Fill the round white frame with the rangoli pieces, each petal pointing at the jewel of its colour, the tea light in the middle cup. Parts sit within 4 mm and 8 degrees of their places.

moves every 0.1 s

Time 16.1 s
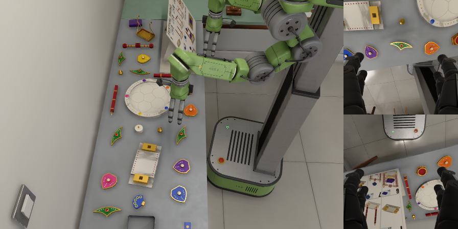C555 R544757527500600500474500403126t518426647i518574647m482574647r482426647e614718550 L506762439500600500526500597126t518574647i518426647m482426647r482574647e579721452

R501500500 L501499500
R501497500 L501497500
R501493500e500493500 L501493500e500493500
R501490500e500490500 L501490500e500490500
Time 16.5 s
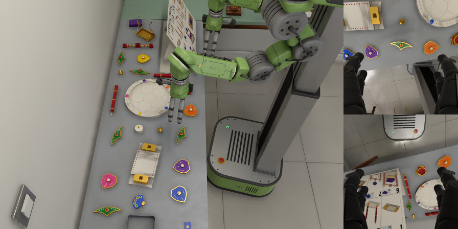C555 R544755527500600500474500403126t518426647i518574647m482574647r482426647e614717550 L506760439500600500526500597126t518574647i518426647m482426647r482574647e579720452

R501491500e500492500 L501491500e500492500
hold
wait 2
R501500501
hold
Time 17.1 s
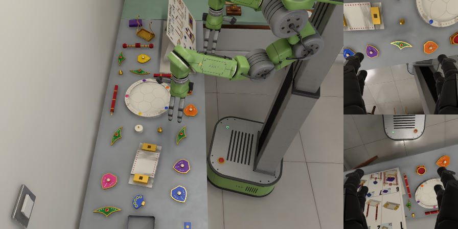C555 R544754527500600500474500403126t518426647i518574647m482574647r482426647e614715550 L506759439500600500526500597126t518574647i518426647m482426647r482574647e579718452

hold
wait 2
B501501501
B504507504
L501500500 B510518509
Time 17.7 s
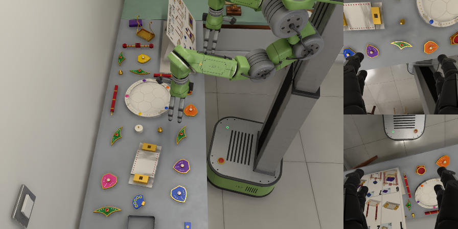C555 R544754526500600500475500403126t518426647i518574647m482574647r482426647e613715549 L506758438500600500525500597126t518574647i518426647m482426647r482574647e578718451

B516530515
B521540521
B525548526
B528554529
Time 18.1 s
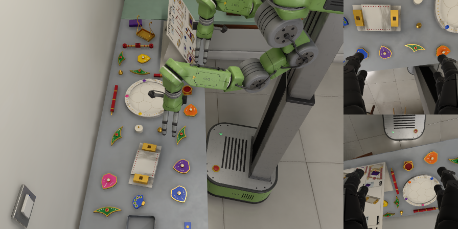C555 R531754509500600500480500402126t518426647i518574647m482574647r482426647e598715535 L498758419500600500520500598126t518574647i518426647m482426647r482574647e569718436

B530557530
B531558531
B530557530
B527553528
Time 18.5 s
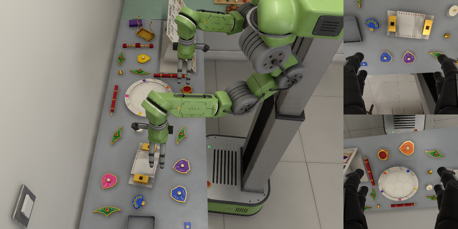C555 R511754480500600500489500401126t518426647i518574647m482574647r482426647e576715513 L486759387500600500511500599126t518574647i518426647m482426647r482574647e556718411

B524546525
B521538521
B516529516
B510518510
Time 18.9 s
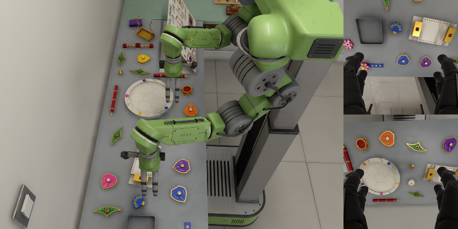C555 R499754458500600501496501400126t518426647i518574647m482574647r482426647e563715496 L480759364500600500504500600126t518574647i518426647m482426647r482574647e549718393

hold
hold
B500500500
hold
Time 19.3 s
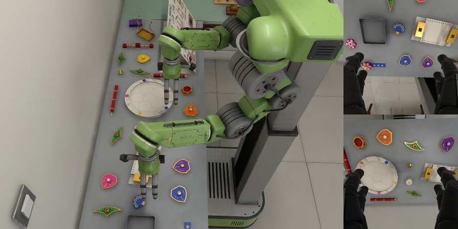C555 R498754457500600500496500400126t518426647i518574647m482574647r482426647e561715494 L481758363500600500504500600126t518574647i518426647m482426647r482574647e548718391

hold
hold
hold
hold
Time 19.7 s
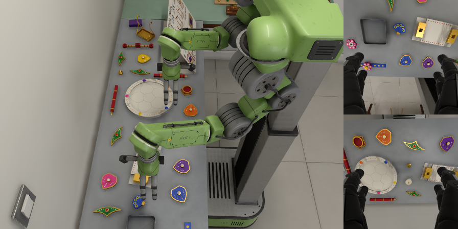C555 R498754456500600500496500400126t518426647i518574647m482574647r482426647e561715494 L480759362500600500504500600126t518574647i518426647m482426647r482574647e548718391

hold
hold
hold
hold
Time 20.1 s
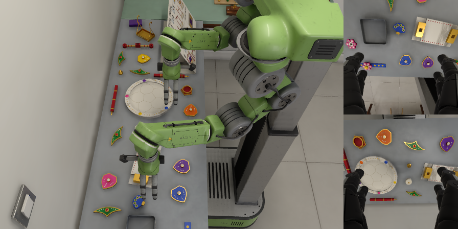C555 R498754456500600500496500400126t518426647i518574647m482574647r482426647e561715494 L480759362500600500504500600126t518574647i518426647m482426647r482574647e548718391

hold
hold
hold
hold
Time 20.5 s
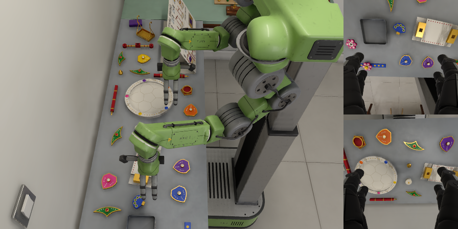C555 R498754456500600500496500400126t518426647i518574647m482574647r482426647e561715494 L480759362500600500504500600126t518574647i518426647m482426647r482574647e548718391

hold
hold
hold
hold
R501500499 L501500500t500499500i500501500m500501500r500499500
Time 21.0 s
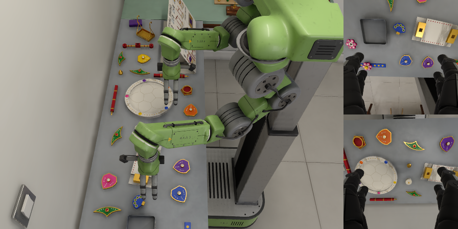C555 R498754456500600500496500400126t518426647i518574647m482574647r482426647e561715494 L480759362500600500504500600126t518574647i518426647m482426647r482574647e548718391

R502501494t500506500i500494500m500494500r500506500 L500501498t500494500i500506500m500506500r500494500
R502503489t500512500i500489500m500489500r500511500 L499501497501500500500t500488500i500512500m500512500r500488500
R504507487501500501500t500511500i500489500m500489500r500511500 L500501498t500489500i500512500m500512500r500488500
R506512487t500509499i500489499m500489499r500511499 Lt500491500i500511500m500511500r500489500
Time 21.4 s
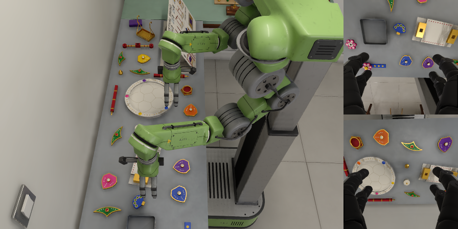C555 R499755452500600501496501400111t518437647i518564647m482564647r482436647e559716493 L480759361500600501504499600110t518563647i518437647m482437647r482563647e547718390

R507517486500500502500t500506500i500489500m500489500r500511500 Lt500494500i500511500m500511500r500489500
R508522485499500502500t500505500i500489500m500489500r500511500 Lt500495500i500511500m500511500r500489500
R508527486499500502500t500506500i500488500m500488500r500512500 Lt500495500i500511500m500511500r500489500
R506530488499500503500t500507500i500489498m500489498r500511498 Lt500493499i500511497m500511497r500489497
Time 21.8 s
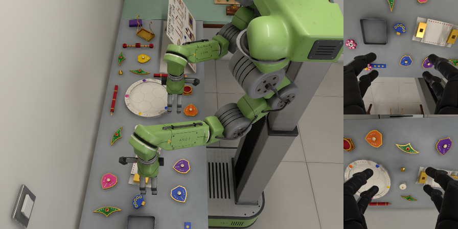C555 R501765446497600501496501400090t518444647i518550647m482550647r482450647e559723494 L480759361500600501504499600090t518556647i518450647m482450647r482550647e547718390

R505532490500500503500t500508500i500489493m500489493r500511493 Lt500492500i500511493m500511493r500489493
R505533492500500503500t500508500i500488487m500488487r500512487 Lt500491500i500512487m500512487r500488487
R505533493499500503500t500508498i500488486m500488486r500512486 Lt500491498i500512487m500512487r500488487
R504533494499500503500t500509494i500489490m500489490r500511490 Lt500491494i500511491m500511491r500489491
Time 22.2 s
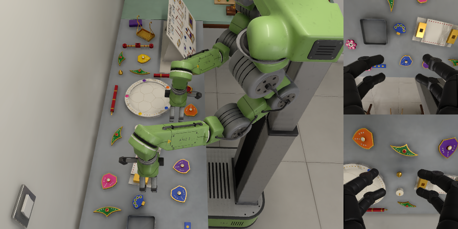C555 R503779442493600501496501400064t518454646i518534635m482534635r482466635e561731495 L480759361500600501504499600063t518545646i518466635m482466635r482534635e547718390

R503533496499500503500t500509491i500489496m500489496r500511496 Lt500491491i500511496m500511496r500489496
R503534497500500503500t500510487i500490499m500490499r500510499 Lt500490487i500510498m500510498r500490498
R503533498500500503500t500511490i500495500m500495500r500505500 Lt500489489i500506499m500506499r500494499
R502531498499500503500t500509494i500496500m500496500r500504500 Lt500491493i500504499m500504499r500496499
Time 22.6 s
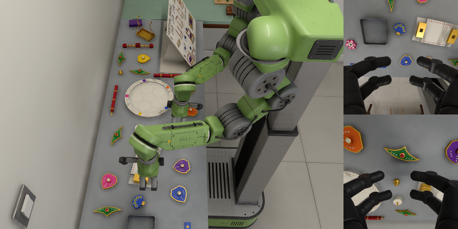C555 R504793440489599502496501400039t518468633i518523631m482523631r482477631e562736497 L480759361500600501504499600038t518531633i518477631m482477631r482523631e547718390

R502528499t500508497 Lt500493498i500502500m500502500r500498500
R502524500499500502500t500507499 Lt500495500
R501519500t500503499i500499499m500499499r500501499 Lt500496500
R501515500t500503499i500495498m500495498r500505498 Lt500496499i500502499m500502499r500498499
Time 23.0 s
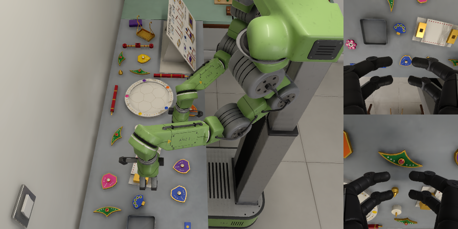C555 R504804440487599501496500400029t518477631i518521631m482521631r482479631e563738498 L480759361500600501504499600029t518524631i518479631m482479631r482521631e547718390

R501511500t500503500i500499500m500499500r500501500 Lt500495498i500505498m500505498r500495498
R501508501t500502499i500497499m500497499r500503499 Lt500499500i500501500m500501500r500499500
Rt500502501i500502501m500502501r500498501 Lt500499501i500499501m500499501r500501501
hold
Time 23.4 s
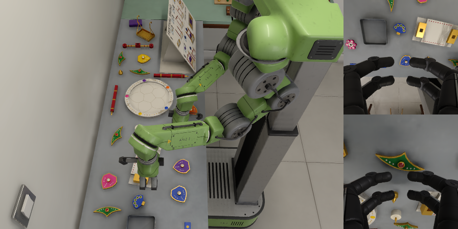C555 R504808440487599500496500400023t518479630i518518630m482518630r482482630e563739498 L480759361500600501504499600024t518521630i518481630m482481630r482519630e547718390

R501500500t500500501
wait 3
R501499501
L501499501
hold
hold
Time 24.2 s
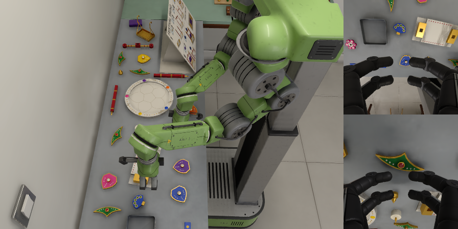C555 R504808440487599500496500400025t518479631i518520631m482520631r482480631e563739498 L480759361500600501504499600024t518520631i518480631m482480631r482520631e547718390

hold
R500507500501499501500
R500515500
R501518500
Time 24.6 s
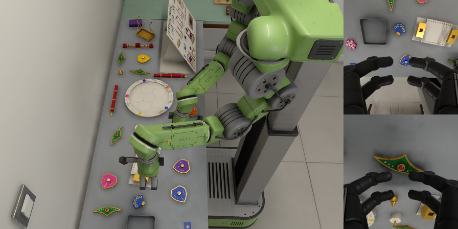C555 R504812440486599501497501400025t518479631i518520631m482520631r482480631e562739497 L480759361500600501504499600024t518520631i518480631m482480631r482520631e547718390

R501517500t500504500i500497500m500497500r500503500
R501513500t500506500i500495500m500495500r500505500
R501509501
R501505500t500504500i500495500m500495500r500505500
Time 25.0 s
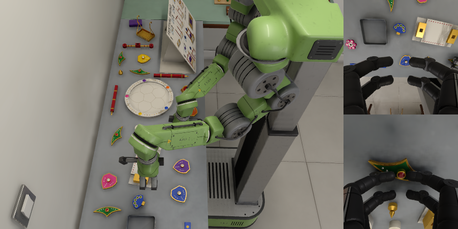C555 R504817440486599501497501400015t518485631i518516631m482516631r482484631e562740497 L480759361500600501504499600024t518520631i518480631m482480631r482520631e547718390

Rt500503500i500495500m500495500r500505500
R501501500i500495500m500495500r500505500
Rt500499499i500499499m500499499r500501499
Rt500501498i500497498m500498498r500502498
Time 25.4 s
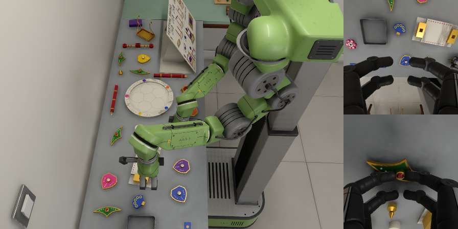C555 R504817439486599501497501400012t518485631i518514631m482512630r482488630e562740497 L480759361500600501504499600024t518520631i518480631m482480631r482520631e547718390

Rt500503497i500494496m500495497r500505497
Rt500505497i500493496m500494496r500506496
Rt500504498m500495498r500505498
R501496501t500505498i500492497m500496499r500504499 L500499503500502500500
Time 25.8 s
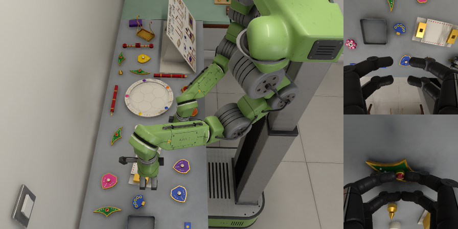C555 R504818439486599501497501400010t518486630i518512629m482507627r482493627e562740497 L480759361500600501504499600024t518520631i518480631m482480631r482520631e547718390

R501490501 L497499508500506499500
R499483505500503500500t500506498i500491497m500497499r500503499 L491500517499513499500
R496478512500507500500m500497499r500503499 L485500527499522499500
R492479525500513500500 L481501535500530498500
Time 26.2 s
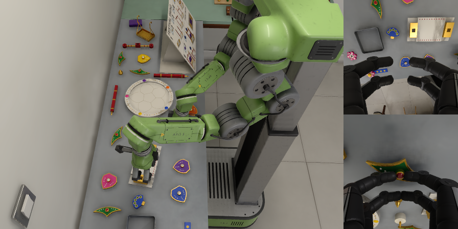C555 R503810443486599502490500401010t518487630i518512631m482506628r482494628e563739498 L475759370502600500528500596024t518520631i518480631m482480631r482520631e545718391

R487480538500520499500e507498504 L479502538499536498500e486495503
R484483550500527499500e514497503 L479503538499539498500e485496504
R482487557500532499500 L480504536499539498500e485498505
R481491559501535499500 L481505534499539499500e485501506
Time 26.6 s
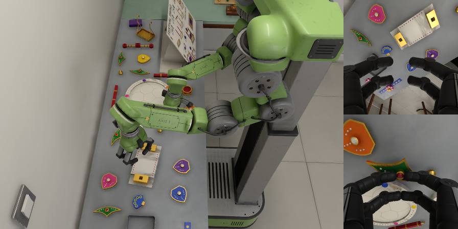C555 R496804464490599506451500413010t518487630i518512631m482506628r482494628e569738499 L466761385505600495575499566024t518520631i518480631m482480631r482520631e538717392

R481494558501536499500 L483505532499539499500e487502507
R481496558501537499500 L484506530498539499500e487504508
R480498558501537499500e495502492 L484506530498539500500e487508509
R480499559501536499500 L484507529498539500500
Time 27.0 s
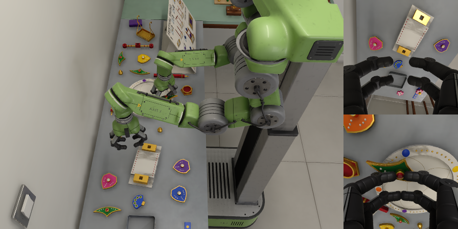C555 R488803489496599509414501449010t518487630i518512631m482506628r482494628e568738494 L458764398502599490599499514024t518520631i518480631m482480631r482520631e532719396

R480500559501535499500 L484507528498539501500
R481502556501531500500 L486509528498540501500
R484505550501526500500 L486510527498540501500
R488507541501520500500 L486510527498539501500
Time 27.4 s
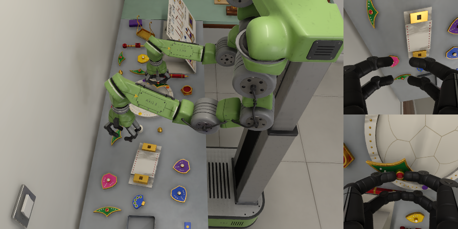C555 R480804511501600510401502489010t518487630i518512631m482506628r482494628e557739492 L451768410495599487590499457024t518520631i518480631m482480631r482520631e528724400

R491510531500514500500 L487510526499539502500
R494512519500509500500 L487512526499540502500
R497512509501505500500 L487513525499540503500
R499508502 L486514525499540503500
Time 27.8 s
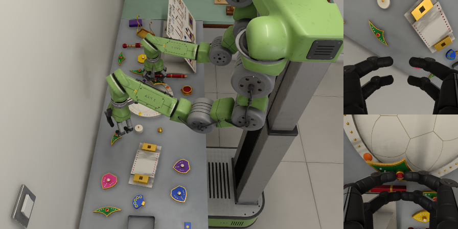C555 R478809518503600509400503501010t518487630i518512631m482506628r482494628e551740494 L445774421486599491552500415024t518520631i518480631m482480631r482520631e526728403

R501503500 L487516524499540503500
Ri500490494 L487518524500539503500
L486520524501539503500
L486523524501540503500
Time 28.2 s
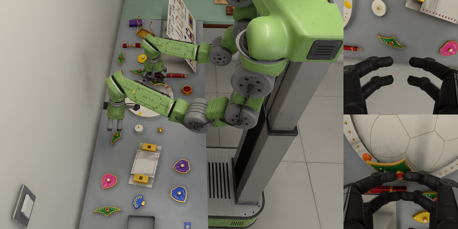C555 R478810518503599510400502501010t518487630i518512630m482506628r482494628e551740494 L438782432480598501497500400024t518520631i518480631m482480631r482520631e523731405

L487527523501540503500
L488531521501539503500
L489535518502538503500
L492536513502533503500
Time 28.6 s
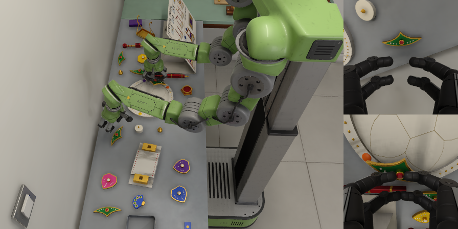C555 R478810518503599510400502501010t518487630i518512630m482506628r482494628e551740494 L433796441481597514444500417024t518520631i518480631m482480631r482520631e518732407

L496533507502526502500
L499526502502518502500
L500518500501510501500
L501510499
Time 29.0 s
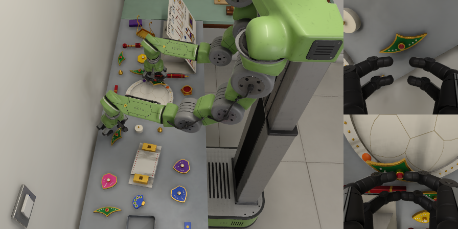C555 R478810518503599510400502501010t518487630i518512630m482506628r482494628e551740494 L432806443483597519427500432024t518520631i518480631m482480631r482520631e515733407

L501504499
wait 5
R501499499 L501499499
hold
hold
hold
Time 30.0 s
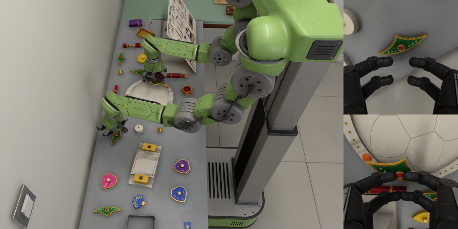C555 R478810518503599510400502501010t518487630i518512630m482506628r482494628e551740494 L432807443483597519427500432024t518520631i518480631m482480631r482520631e515733407

R500502498 L501508499
R499504497500501501500 L501516499
R500505497 L501519499500501501500
R501505498 L501516499t500497500i500503500m500503500r500497500
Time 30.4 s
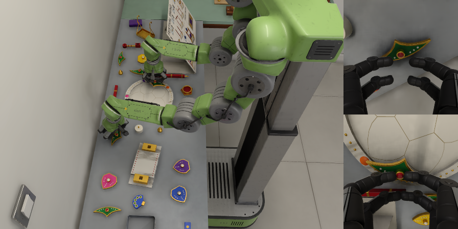C555 R477812518502599510400502502010t518487630i518512630m482506628r482494628e551741494 L432813442482597519426500432024t518520631i518480631m482480631r482520631e514733407

R501506499 L501512500t500495500i500505500m500505500r500495500
R501507500 L501509500t500495500i500505500m500505500r500495500
R502506501t500504499i500495499m500495498r500505498 L500504500t500496500i500505500m500505500r500495500
R502505502t500496503i500509505m500507503r500493503 L501502499t500497500i500505500m500505500r500495500
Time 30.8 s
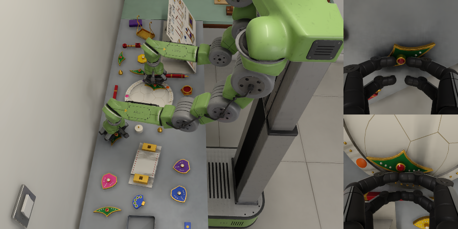C555 R478814518502600510400502502000t518491629i518504627m482506628r482494628e551741494 L431817442482597519426500433013t518515631i518486631m482486631r482514631e513732407

R501504501t500490503i500514504m500512502r500488502 Lt500497500i500505500m500505500r500495500
R501503500t500489501i500515503m500514502r500486502 Lt500501499i500502499m500501499r500499499
Rt500492500 Lt500499498i500505497m500503497r500497497
Rt500494501i500506501 Lt500497497i500507495m500505496r500495496
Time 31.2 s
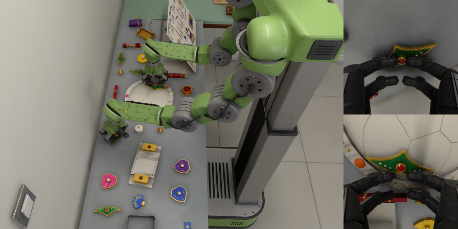C555 R478815518502600510400502502021t518481630i518518630m482520631r482480631e551741494 L432817442482597519426500432011t518515630i518488630m482490629r482510629e513732407

Rt500495501
R501501500t500496502i500504501 Lt500494498i500508497m500506498r500494498
R501501499t500497501
R501501493i500504502
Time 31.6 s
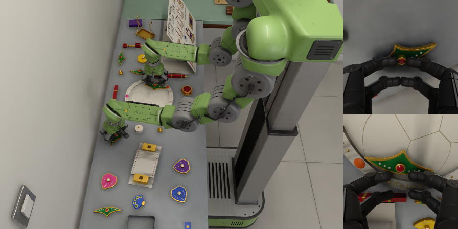C555 R477815518502600510400502502026t518478630i518520630m482521631r482479631e551741494 L432817442482597519426500432010t518514630i518488630m482494627r482506627e513732407

R501501488500500500500t500503501i500499501m500497500r500503500 Li500509496
R501501490t500506501i500496501m500495500r500505500
Rm500495500
R502501498t500504500i500496501m500495500r500505500
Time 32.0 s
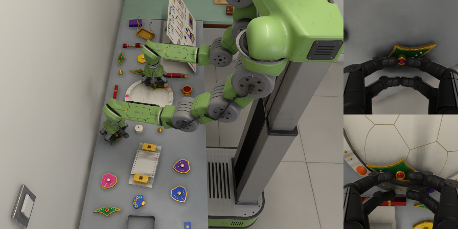C555 R477815515502600509400501502018t518483631i518517630m482516631r482484631e551741494 L432817442482597519426500432010t518514630i518488630m482494628r482506628e513732407

Ri500496501m500495500r500505500
Rt500502500i500496501m500495500r500505500
Rt500503500i500496501m500495500r500505500
Rt500504500i500501500
